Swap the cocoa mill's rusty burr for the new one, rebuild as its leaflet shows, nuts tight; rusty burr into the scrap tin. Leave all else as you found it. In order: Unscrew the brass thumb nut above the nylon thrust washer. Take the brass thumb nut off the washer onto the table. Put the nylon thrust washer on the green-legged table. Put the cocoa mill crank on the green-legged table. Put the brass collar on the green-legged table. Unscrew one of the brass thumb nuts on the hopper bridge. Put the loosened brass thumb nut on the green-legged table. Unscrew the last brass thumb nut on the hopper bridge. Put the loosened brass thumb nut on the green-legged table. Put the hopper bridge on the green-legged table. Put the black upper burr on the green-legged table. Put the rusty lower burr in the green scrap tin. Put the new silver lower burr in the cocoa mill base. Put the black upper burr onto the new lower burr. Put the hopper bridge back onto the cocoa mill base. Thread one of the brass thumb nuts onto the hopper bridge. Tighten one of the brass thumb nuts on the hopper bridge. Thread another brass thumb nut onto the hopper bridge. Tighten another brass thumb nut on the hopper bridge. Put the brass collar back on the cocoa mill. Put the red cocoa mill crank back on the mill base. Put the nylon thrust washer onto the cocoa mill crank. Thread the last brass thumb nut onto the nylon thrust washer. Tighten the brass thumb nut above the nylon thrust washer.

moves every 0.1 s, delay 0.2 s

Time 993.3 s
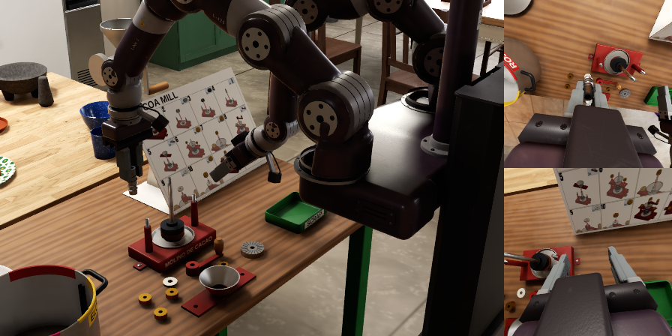C527 R481694622442571541558500582074e528585597 L434671568500600500564500577020e478563546

R472507458499499500500 L482498472
R473507460 L488499481
R476505465 L495499491
R481504471 L500498498
R487503480
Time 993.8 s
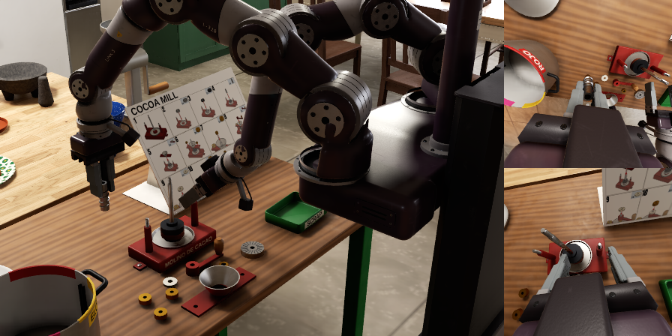C527 R465698599442571540557500582074e523592579 L424671553500600500564500577020e471565536

R491501487
R496500493
R500500498500499500500
R501499500
hold
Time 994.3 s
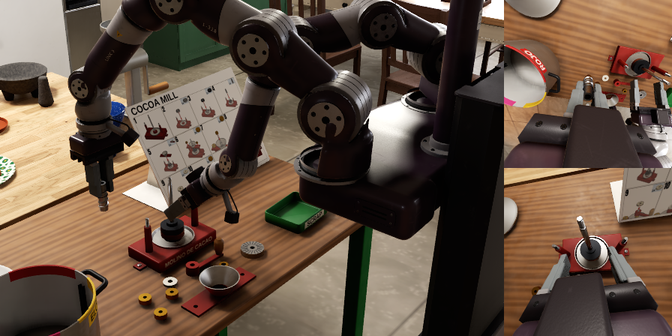C527 R459700590442571540556500583074e521596571 L423671553500600500564500577020e471565536

hold
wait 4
R503499501 L502498501
R503499502
hold
L502499500
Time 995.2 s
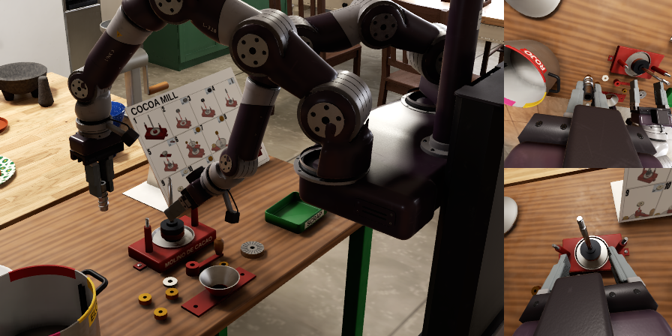C527 R459700590441571539556500583074e521596572 L424671553500600500564500577020e471565536

hold
R501500500
R496506504
R491513510 L502498500
R485519514
R483524516
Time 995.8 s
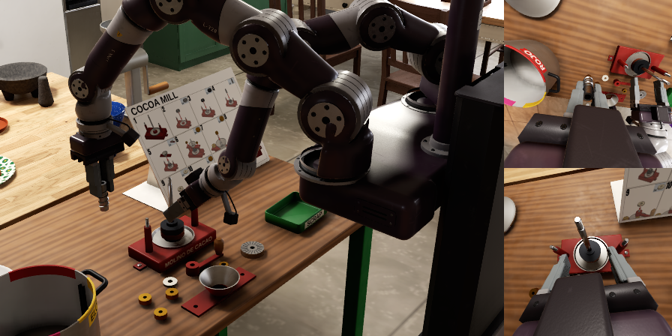C527 R457702592442571540556500583074e520598572 L424671553500600500564500577020e471565536

R488524511
R495519505
R500510501500499501500
hold
hold
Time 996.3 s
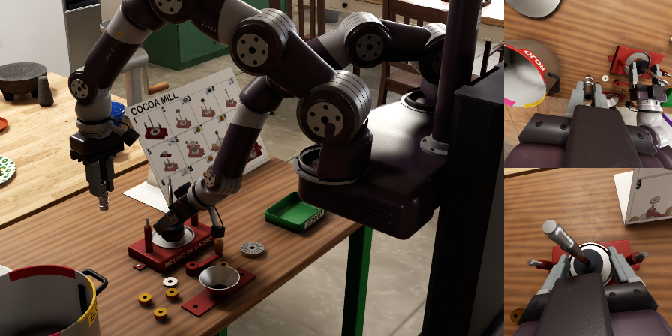C527 R450714597442571540556500583074e518613577 L424671553500600500564500577020e471564536

hold
R501499501500500500465
hold
hold
R503499501
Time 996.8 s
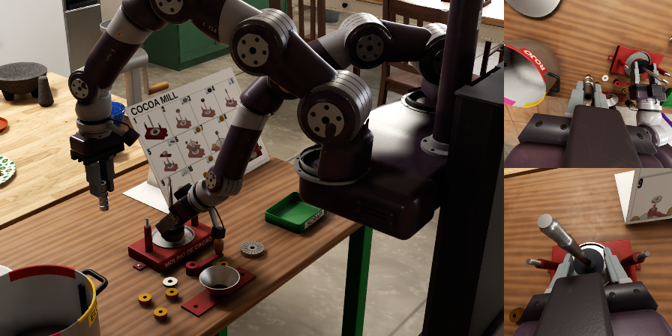C527 R450714597441571539555500583055e518614577 L424671553500600500564500577020e471564536

hold
hold
hold
R503493501
R502485501
R502474501
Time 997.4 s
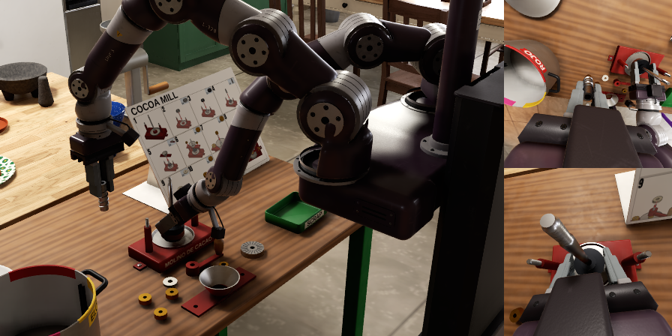C527 R450714597441571539555500583055e518614577 L424671553500600500564500577020e471564536

R502464501
R502456501
R502452501
R502452501
R501453501
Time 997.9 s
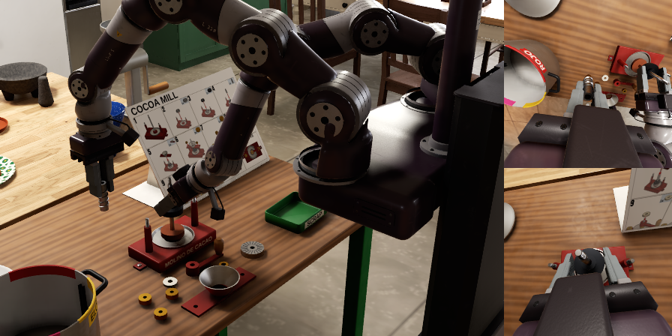C527 R450700597441571539555500583055e519599577 L424671553500600500564500577020e472564536

R502459501
R502470501
R500483500
hold
R501498500
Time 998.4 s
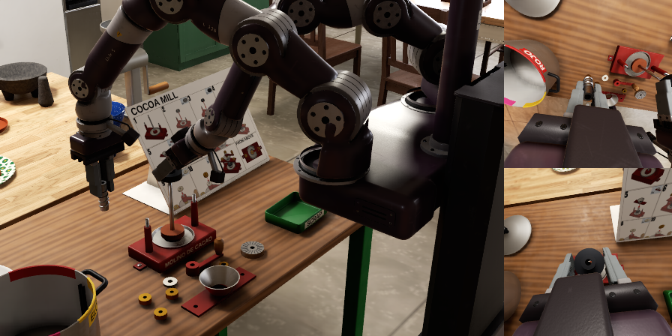C527 R451678597441571539555500583055e523580578 L424670553500600500564500577020e471564536

hold
R502496500
R503489502
R505483505
R510489514
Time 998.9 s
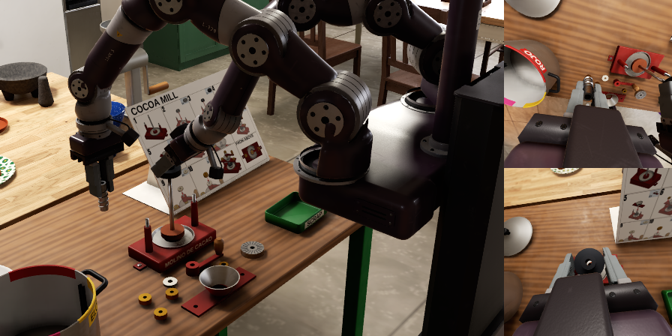C527 R450677597441571539556500583055e523579578 L424671553500600500564500577020e471564536

R514501523
R517515529
R520527532
R521532532
R521532531
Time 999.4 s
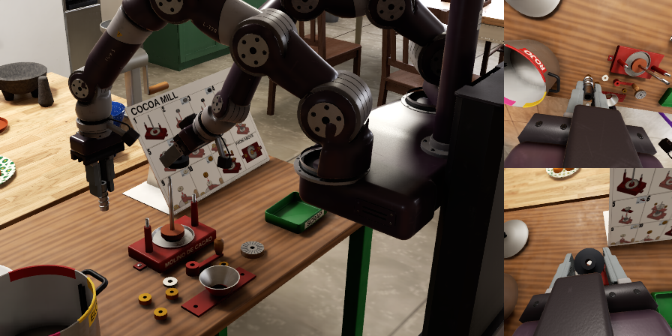C527 R455676606441571539555500583055e525576584 L424670553500600500564500577020e471564536

R521532531
R521533530
R520534530
R519535529
R517538525
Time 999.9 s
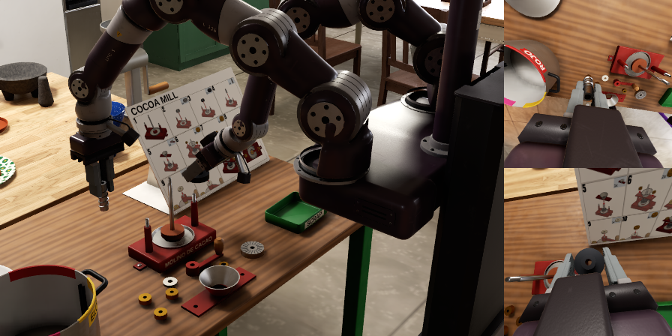C527 R465695624441571539556500583055e524590597 L424671553500600500564500577020e471564536

R515540520
R511540513
R506537506
R503527501
R503518500
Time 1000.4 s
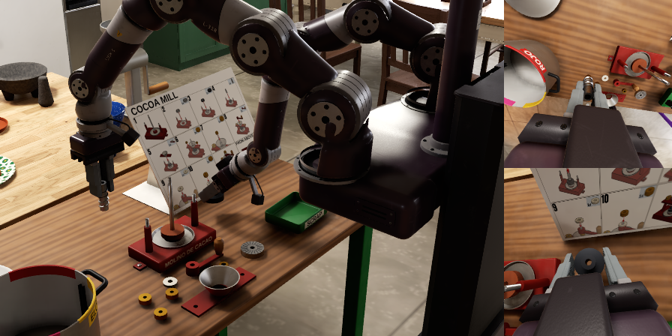C527 R472718637441571539556500583055e526611607 L424671553500600500564500577020e471564536

R502509500
R502504499
R501501499
hold
hold
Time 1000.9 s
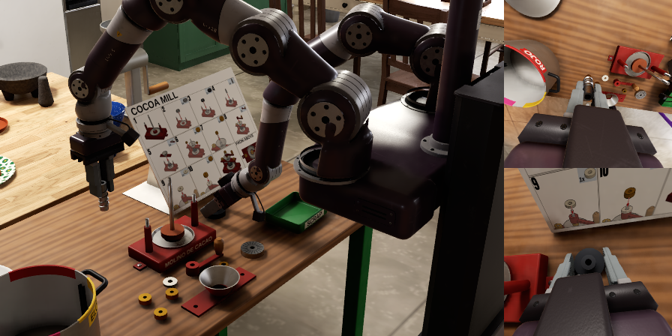C527 R473728637441571539556500583055e527621607 L424671553500600500564500577020e471564536

R501500500500500500515
hold
hold
hold
hold
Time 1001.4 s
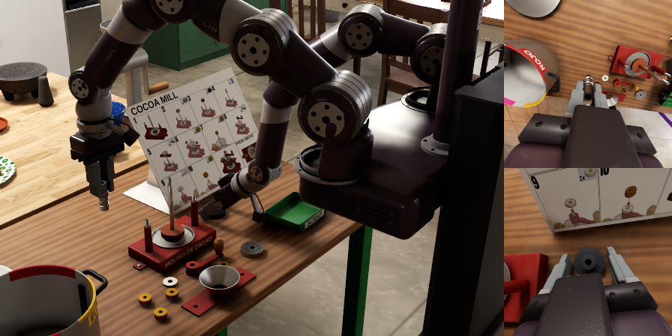C527 R473728637441571539556500583070e527622607 L424671553500600500564500577020e471564536

hold
R502488500
R504475498
R508463493
R513456487500500500504
R510455477
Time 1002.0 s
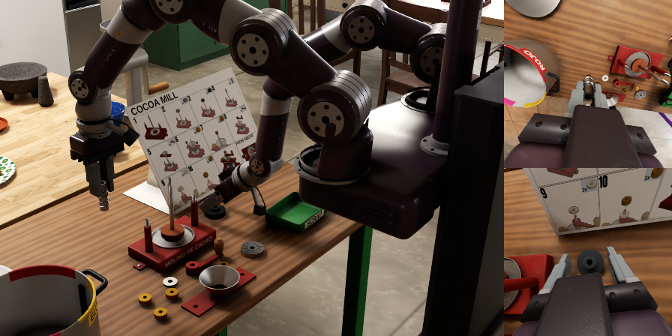C527 R474721636441571539556500583070e526616607 L424671553500600500564500577020e471564536

R504460468
R493471460
R483482455
R477492453
R475498454
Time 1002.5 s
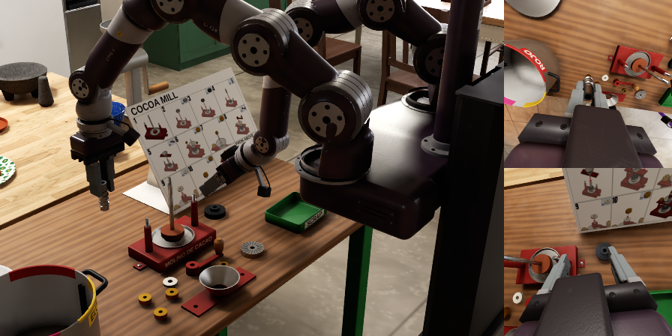C527 R475701619441571539556500583074e526594596 L424670553500600500564500577020e471564536

R474499455
R475501458
R478509471
R481519487
R482529501
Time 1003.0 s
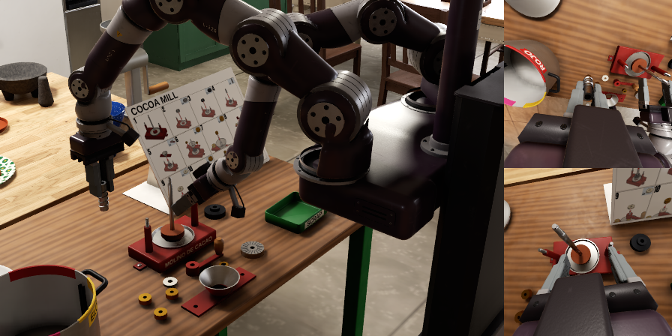C527 R460701595442571540556500583074e522596576 L424671553500600500564500577020e471564536

R483534510
R488529511
R493518508
R498507504
R501501502
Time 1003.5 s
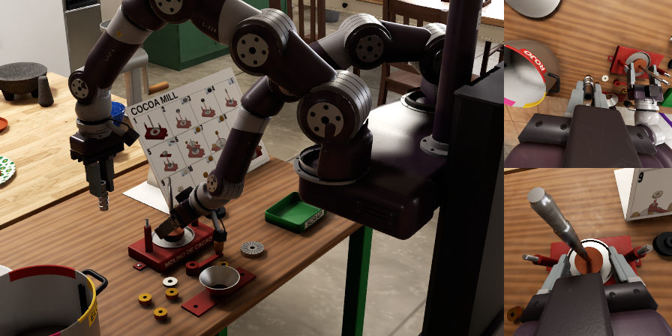C527 R451717597442571540556500583074e519615576 L424671553500600500564500577020e471564536

hold
hold
R502500501500500500465
hold
hold
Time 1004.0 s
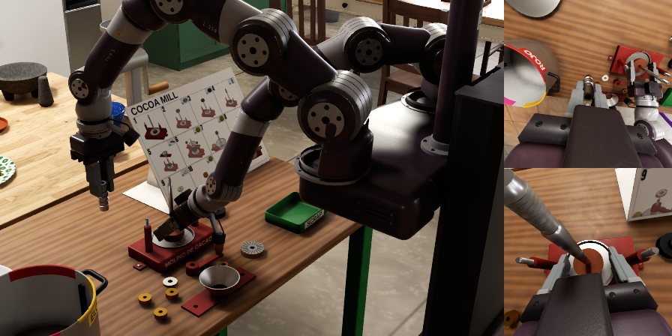C527 R450718597441571539556500583074e519618577 L424671553500600500564500577020e471564536

hold
hold
hold
hold
R502492501
R502483501
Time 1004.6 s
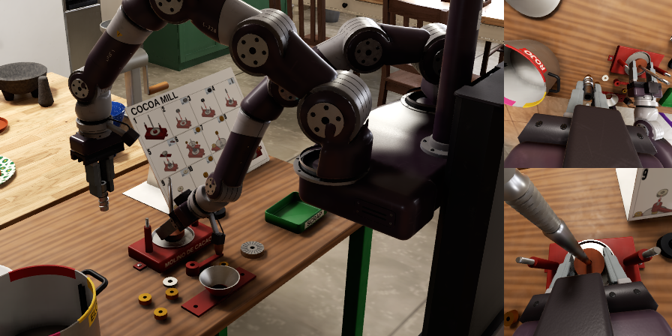C527 R450718597441571539555500583055e519618577 L424671553500600500564500577020e471564536

R502470501500500501500
R502460501
R502453501
R501450501
R501448502
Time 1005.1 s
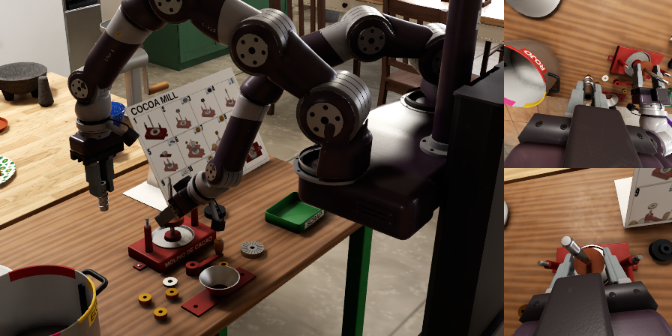C527 R450707597441571539555500583055e519606577 L424671553500600500564500577020e471564536

R502449501
R502457501
R501468502
R500482501
R501493500
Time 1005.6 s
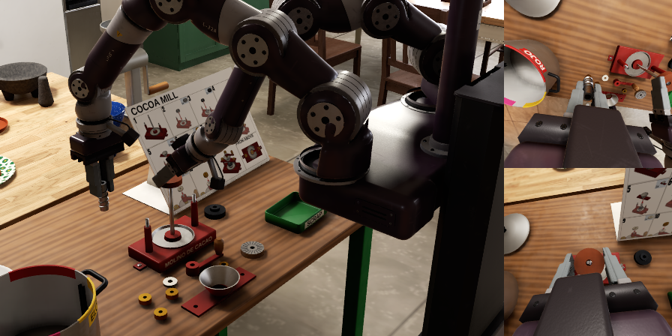C527 R451682597441571539555500583055e522583578 L424671553500600500564500577020e471564536

hold
hold
hold
hold
R508493503
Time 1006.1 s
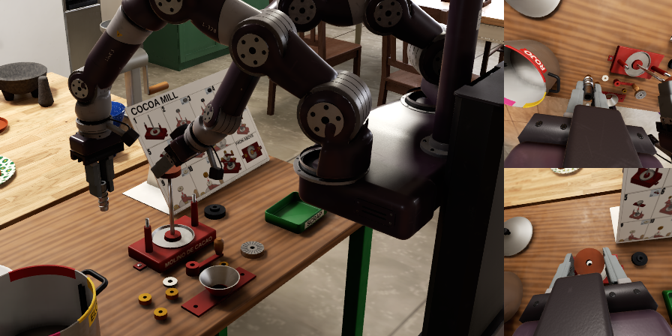C527 R450678597441571539555500583055e523579578 L424671553500600500564500577020e471564536

R516489507
R529498513
R541510519
R546517521
R546521521
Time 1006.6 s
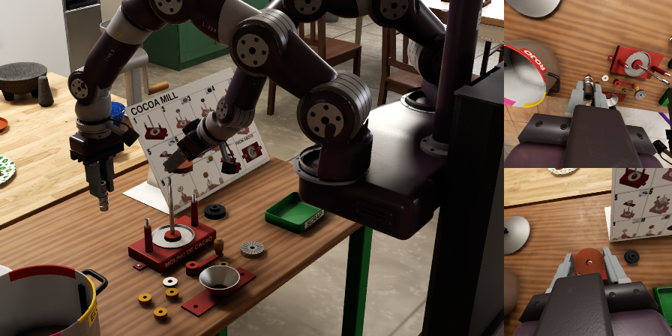C527 R459677601441571539555500583055e526575580 L424671553500600500564500577020e471564536

R545523521
R546523520
R547523520
R546522521
R546523521
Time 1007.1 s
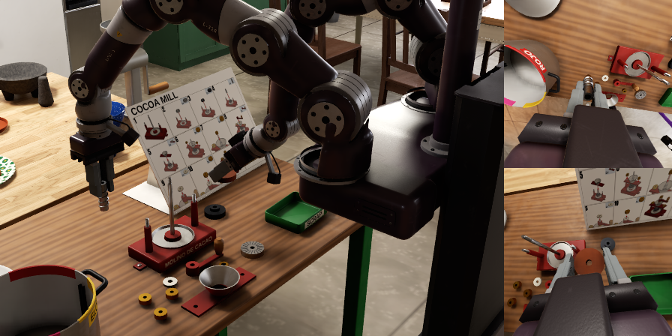C527 R484689613441571539555501583055e530580588 L424671553500600500564500577020e471564536

R547523520
R547523520
R546523521
R546523521501500500500
R545521519
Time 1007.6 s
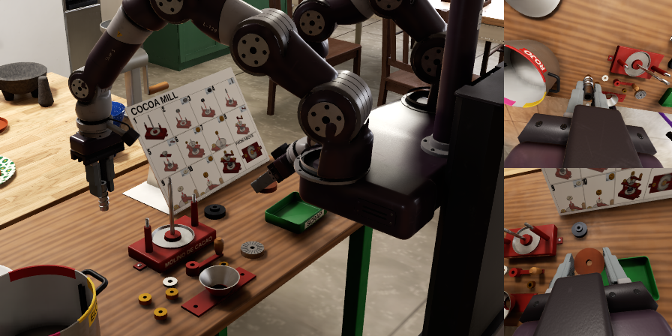C527 R508703624441571538555501583055e534592603 L424671553500600500564500577020e471564536

R536517515
R526512510
R514505505
R505500501500501499500
hold
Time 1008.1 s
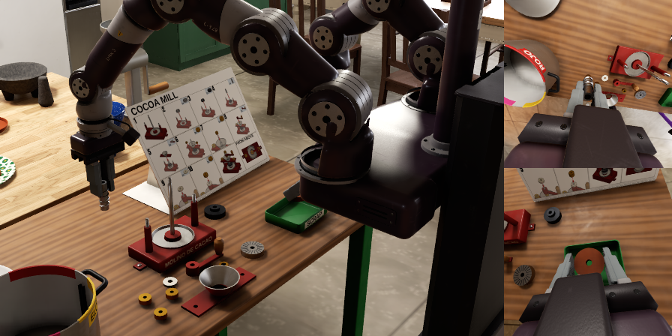C527 R527712633441570539555501583055e545606622 L424670553500600500564500577020e471564536

hold
hold
hold
R500507501
R499515501
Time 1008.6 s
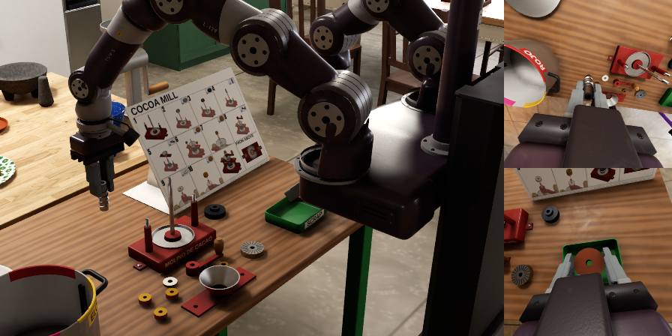C527 R527712633442571539556500583055e545606622 L424671553500600500564500577020e471565536

R499522500
R501525499
R502521499
R502514499500500500500
R502508499
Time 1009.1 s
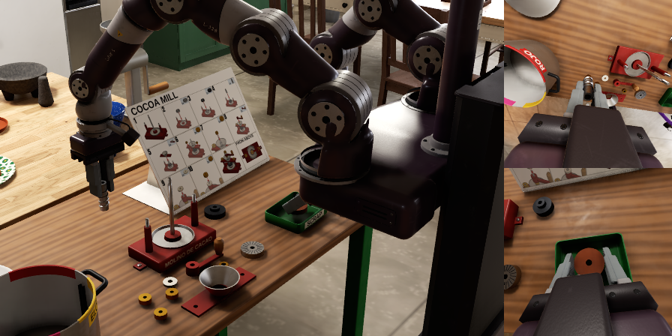C527 R526723633441571539556500583055e545616622 L424671553500600500564500577020e471564536

R502504499
hold
R501500500
hold
hold
R501499500
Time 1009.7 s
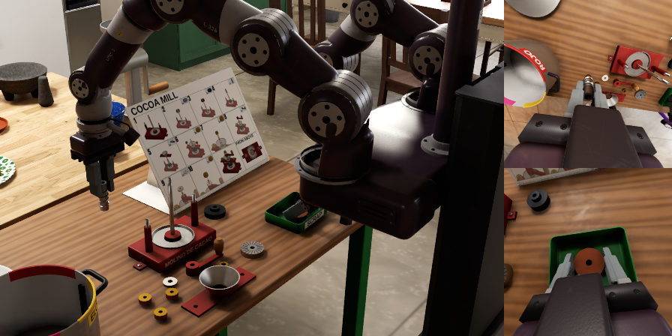C527 R526727633441571539556500583055e546621622 L424670553500600500564500577020e471564536

hold
hold
hold
hold
hold
hold
hold
R501499500500500500511
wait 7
R501500499
hold
hold
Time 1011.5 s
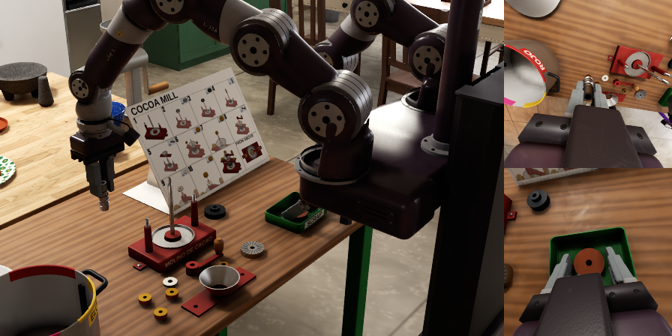C527 R526727633441571539556500583066e546621622 L424670553500600500564500577020e471565536

R501498500
R501491500
R500483498
R496479492
R491480485500500501510
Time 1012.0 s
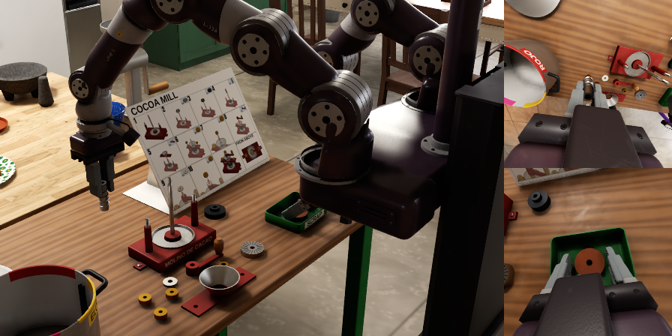C527 R526726633441571539556500583066e545619622 L424671553500600500564500577020e471565536

R483487475
R477494466
R474497461
R474497460
R475497460
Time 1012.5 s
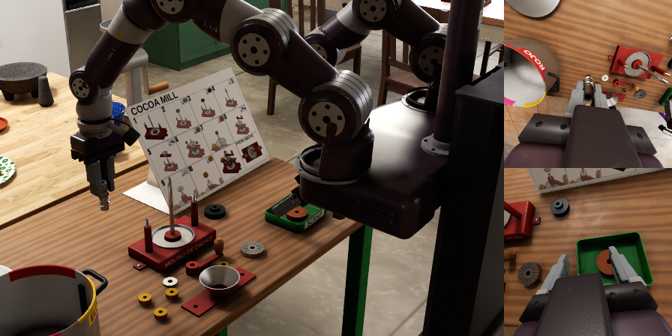C527 R519718623441571539556500583076e536611606 L424670553500600500564500577020e471565536

R475497460
R476498461
R477498463
R482498471
R488498480
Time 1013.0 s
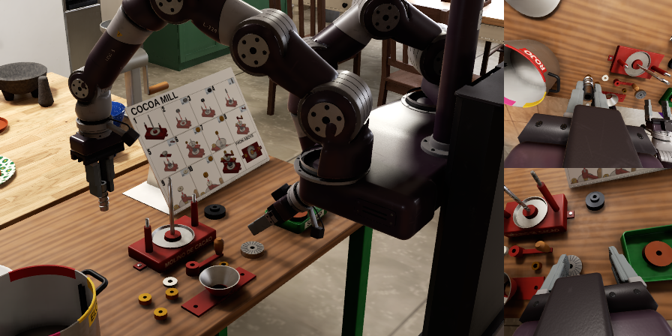C527 R505717601441570540556500583076e530609576 L424670553500600500564500577020e471565536

R494499490
hold
hold
hold
hold
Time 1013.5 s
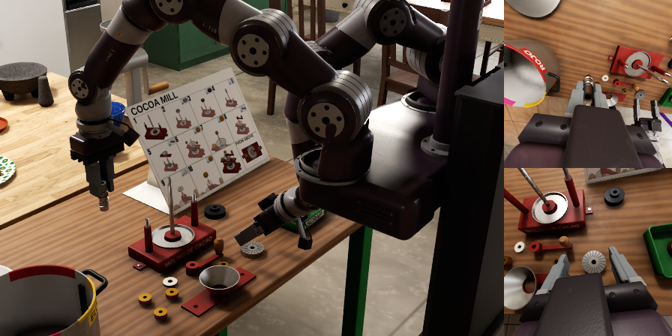C527 R498716591441570540556500583076e530607567 L424671553500600500564500577020e471565536

R501509503
R501519506
R501523506
R501522504
R502515502
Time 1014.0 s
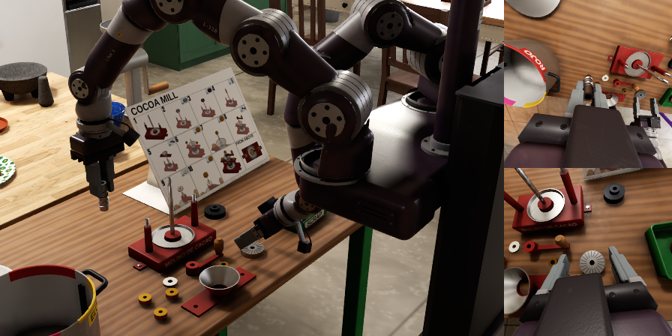C527 R498721592441570540556500583076e530612568 L424670553500600500564500577020e471565536

R502506500
R502501500
hold
hold
hold
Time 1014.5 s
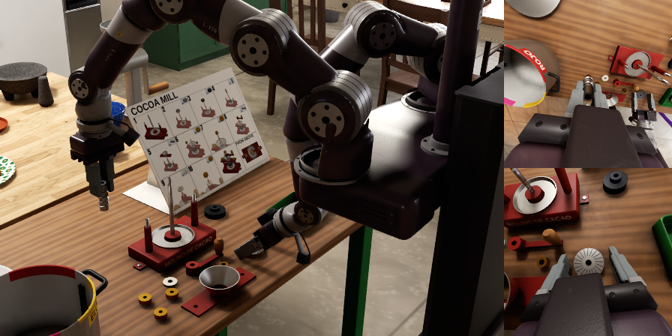C527 R498728593441570539556500583076e530619569 L424671553500600500564500577020e471564536

R501499500500500500463
hold
hold
hold
hold
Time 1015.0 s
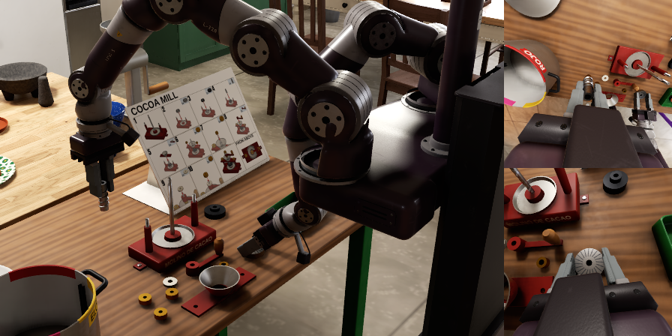C527 R498728593441571539556500583051e530619569 L424671553500600500564500577020e471565536

hold
R500488500
R497475499
R488464499
R478456499
R471454498
R467455498
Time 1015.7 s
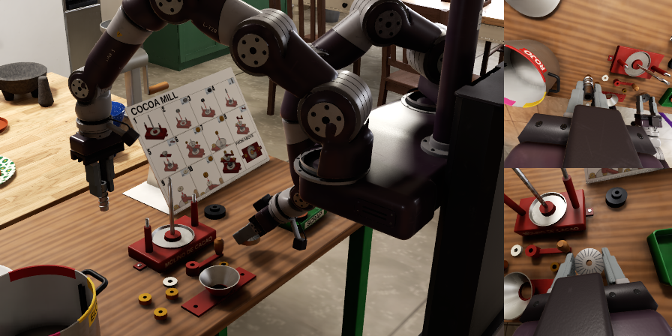C527 R494716593441571539555500583051e529609570 L424671553500600500564500577020e471565536

R465455499
R465456498
R466456497
R466457498
R464460501
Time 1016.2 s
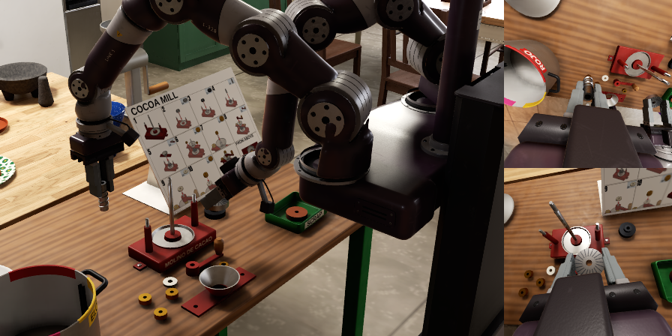C527 R475692592441571539556500583051e528587572 L424671553500600500564500577020e471565536

R462466505
R464479510
R469492513
R478499513
R488503510
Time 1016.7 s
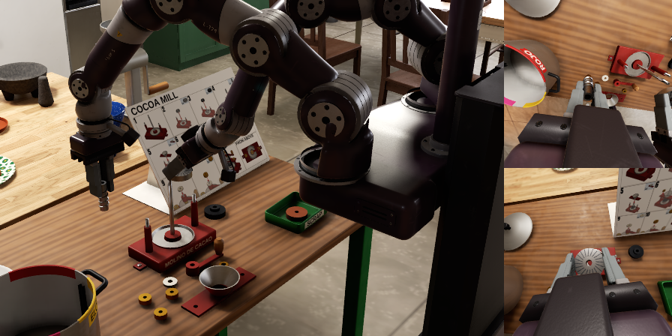C527 R455677594441571540556500583051e526577575 L424671553500600500564500577020e471564536

R496502505
hold
hold
hold
hold
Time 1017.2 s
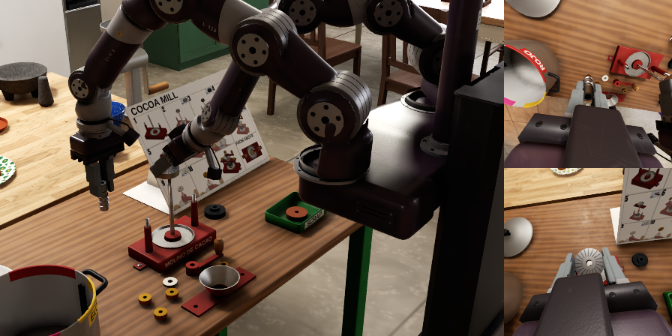C527 R449678598441570540556500583051e523580578 L424670553500600500564500577020e471564536

hold
hold
hold
R503498500
hold
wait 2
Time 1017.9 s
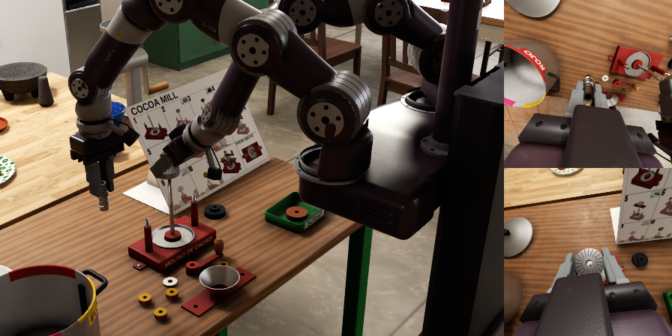C527 R449678598441570540556500583051e523580578 L424671553500600500564500577020e471564536

R503499500
R504501500
R504502499
R503503499
R503504500
R503504500
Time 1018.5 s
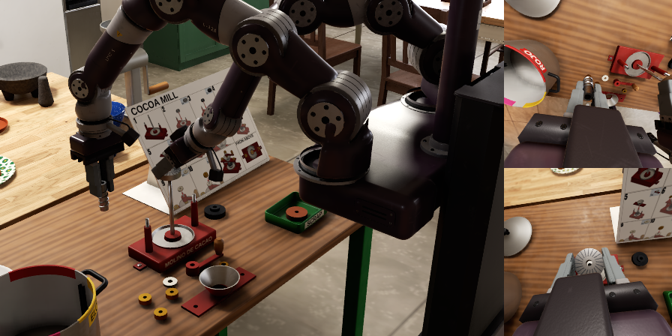C527 R450679597441570540556500583051e523581578 L424671553500600500564500577020e471564536

R502503500
R502503500
R502503500
R502503500
R502503500
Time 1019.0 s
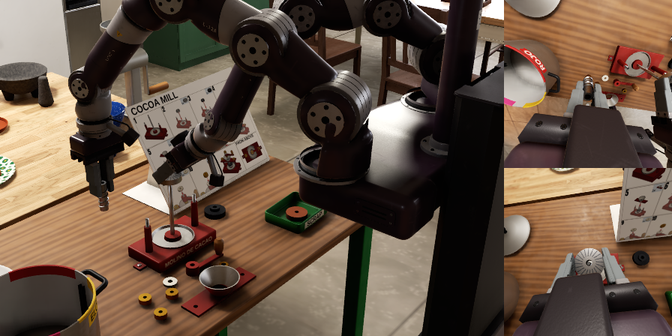C527 R450682597441570540556500583051e522583577 L424671553500600500564500577020e471564536

R502503500
R502503500
R502503500
R502502500
R502501501500500500500
